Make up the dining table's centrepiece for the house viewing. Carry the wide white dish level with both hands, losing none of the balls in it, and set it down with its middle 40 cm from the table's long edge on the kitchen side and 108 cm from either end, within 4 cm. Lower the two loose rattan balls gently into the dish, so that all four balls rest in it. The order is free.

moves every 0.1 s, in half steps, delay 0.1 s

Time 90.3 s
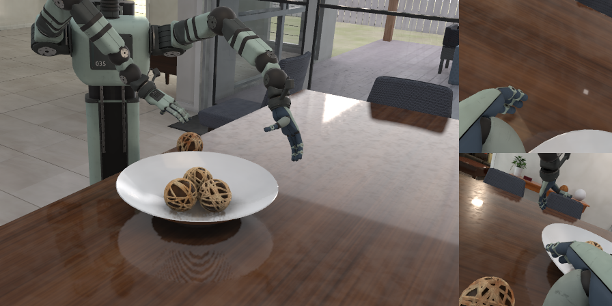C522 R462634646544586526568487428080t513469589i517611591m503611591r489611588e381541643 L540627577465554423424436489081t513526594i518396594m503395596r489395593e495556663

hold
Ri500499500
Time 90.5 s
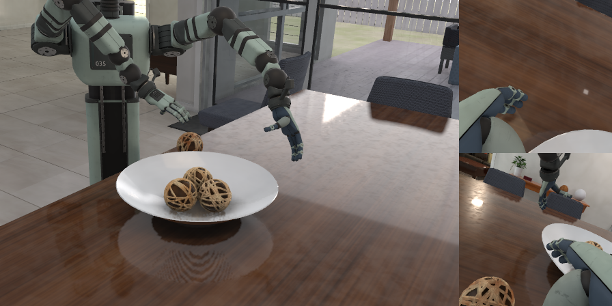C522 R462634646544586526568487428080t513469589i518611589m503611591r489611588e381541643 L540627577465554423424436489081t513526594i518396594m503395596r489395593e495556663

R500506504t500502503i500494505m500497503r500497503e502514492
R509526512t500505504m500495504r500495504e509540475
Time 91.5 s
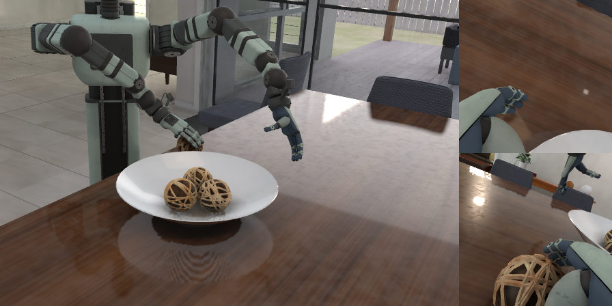C522 R473657654544586526568487428080t513474593i518605594m503604595r489605593e387575632 L540627577465554423424436489081t513526594i518396594m503395596r489395593e495556664

Rt500500501i500499501m500500501
Rt500499500
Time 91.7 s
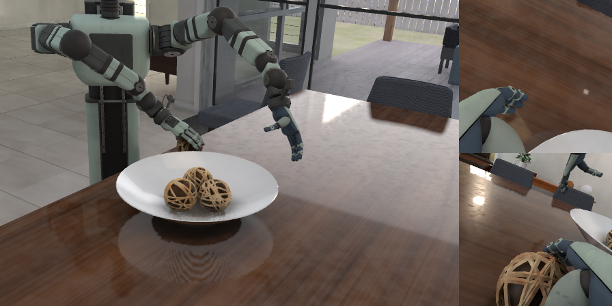C522 R473658654544586526568487428080t513477596i518603595m503604596r489605593e387576632 L540627577465554423424436489081t513526594i518396594m503395596r489395593e495556663

Rt500497498
Rt493502501m500498502r499498502
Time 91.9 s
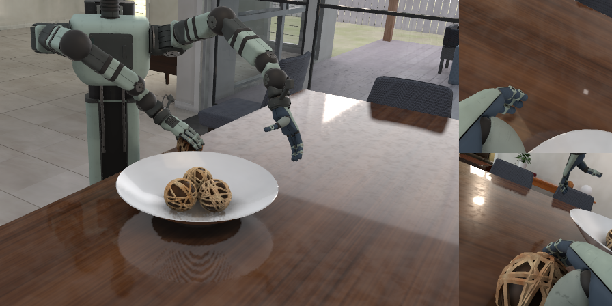C522 R473658654544586526568487428080t513475595i518604595m503604596r489605593e387576632 L540627577465554423424436489081t513526594i518396594m503395596r489395593e495556663

Rt494508504m500494502r499494503
Rt496513507m499494502r498494503
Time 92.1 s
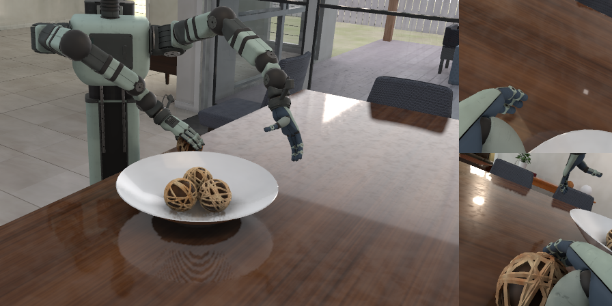C522 R473658654544586526568487428080t508477596i518604595m503602598r489603594e387576632 L540627577465554423424436489081t513526594i518396594m503395596r489395593e495556663

Rt497509504m499494502r498494503
Rt498514506m499494502r499494503
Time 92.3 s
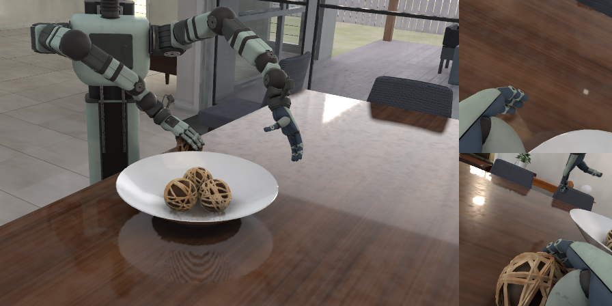C522 R473658654544586526568487428080t507485600i518604595m503598599r487599596e387576632 L540627577465554423424436489081t513526594i518396594m503395596r489395593e495556663

Rt497512504m500495502r500494502
Rt496511503m500495502r500494502
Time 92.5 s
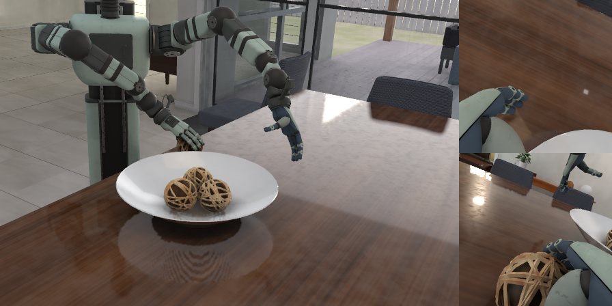C522 R473658654544586526568487428080t505491603i518604595m502595600r487595598e387576632 L540627577465554423424436489081t513526594i518396594m503395596r489395593e495556663

Rt492511501m500495502r500494502
Rt492510500m501494501r500494502
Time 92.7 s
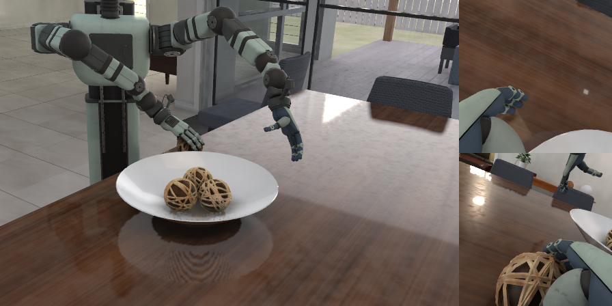C522 R473657654544586526568487428080t502494603i518604595m502595600r487593598e387576632 L540627577465554423424436489081t513526594i518396594m503395596r489395593e495556663

Rt493508500r500494502
Rt495506500
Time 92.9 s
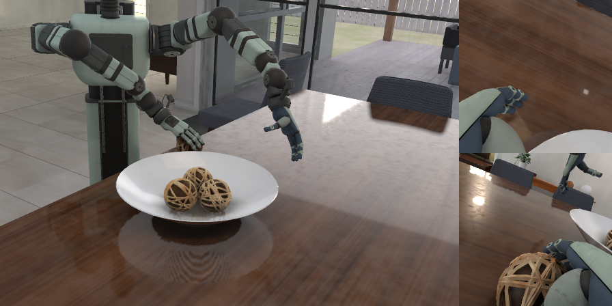C522 R473657654544586526568487428080t498496602i518604595m503595600r487592599e387576632 L540627577465554423424436489081t513526594i518396594m503395596r489395593e495556663

Rt497505500
Rt499505501m500495501
